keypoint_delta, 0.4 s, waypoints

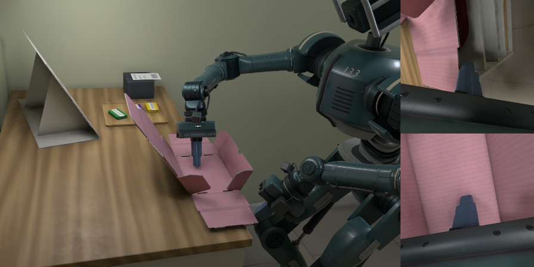R 36 646 1132, 9 91 -41, -97 -2 -26, 0. L 185 671 903, -59 80 12, 78 60 -15, 0. Base. Camera 1464, 3 44 90, 100 -7 0

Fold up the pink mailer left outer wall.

R501513501502503505502504505 L489425510504501513505500516 B500500500
